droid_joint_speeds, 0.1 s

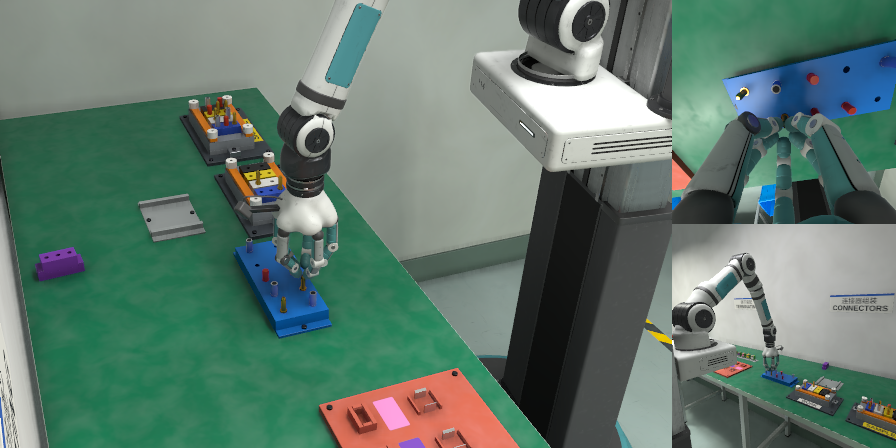R joints -13 44 111 0 25 162, 526 111 73, 0 0 -100, -85 -52 0, 13, tips 0 -15 146, 14 -4 147, 8 12 147, -9 12 147, -14 -5 147. Torso joints 783. Base. Camera 797 1233 884, -23 -81 -53, -97 26 3

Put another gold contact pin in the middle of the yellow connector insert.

[0.01, 0.02, -0.01, 0.00, 0.00, -0.01, 0.91, 0.000, 0.000, 0.000, 0.000, 0.000, 0.000, 0.000, 0.000, 0.000, 0.000, 0.000, 0.000, 0.000, 0.000, 0.000, 0.000, 0.000, 0.000, 0.00]
